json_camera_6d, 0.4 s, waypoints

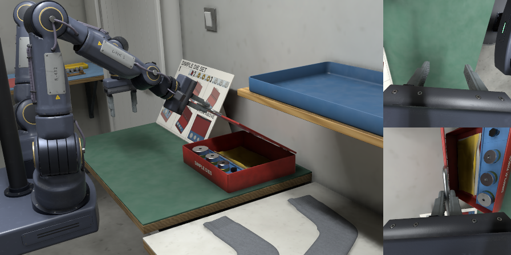R 39 -64 1506, 76 36 54, -45 89 3, 9. L -238 -58 1708, 6 95 32, -88 20 -43, 70. Base. Camera 1514, -6 -94 -32
{"right": {"position": [0.039, -0.064, 1.506], "rotation": [0.476, 0.261, -0.840, -0.446, 0.895, 0.026], "gripper": 0.009}, "left": {"position": [-0.238, -0.058, 1.708], "rotation": [0.473, 0.253, -0.844, -0.879, 0.204, -0.432], "gripper": 0.070}, "base": [0.000, 0.000, 0.000]}

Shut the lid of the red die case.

{"right": {"position": [0.009, 0.027, 1.517], "rotation": [0.472, 0.259, -0.843, -0.453, 0.891, 0.021], "gripper": 0.006}, "left": {"position": [-0.238, -0.058, 1.709], "rotation": [0.474, 0.249, -0.845, -0.878, 0.209, -0.431], "gripper": 0.070}, "base": [0.001, 0.000, 0.001]}
